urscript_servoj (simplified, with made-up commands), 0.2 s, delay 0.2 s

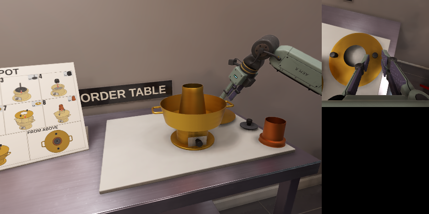R joints 60 91 -60 95 -100 87 21, 844 -112 99, 57 12 -81, 20 -98 0, 32. Torso joints 575. Camera 208 378 333, 90 -26 -34, -30 -95 -5
servoj([1.0429, 1.5821, -1.0393, 1.6556, -1.7518, 1.5253, 0.3686])
rq_move(188)
set_torso([0.575])

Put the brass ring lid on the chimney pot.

servoj([1.0041, 1.5976, -1.0667, 1.5954, -1.7395, 1.5476, 0.3444])
